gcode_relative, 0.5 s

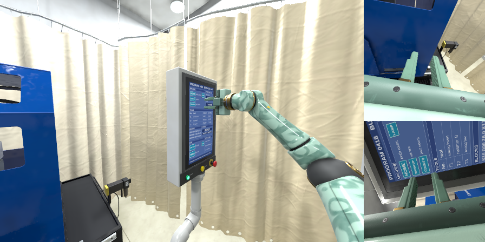R 537 -508 980, 100 1 1, 1 0 -100, 28. L 543 220 737, 94 -5 -33, -5 -100 1, 26. Base. Head -34 5. Camera 97 -52 941, 82 -56 -8, -56 -83 0

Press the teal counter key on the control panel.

T1 G91 G1 X-21.1 Y0.0 Z-0.2 A0.1 B0.1 C-0.1 S28.2
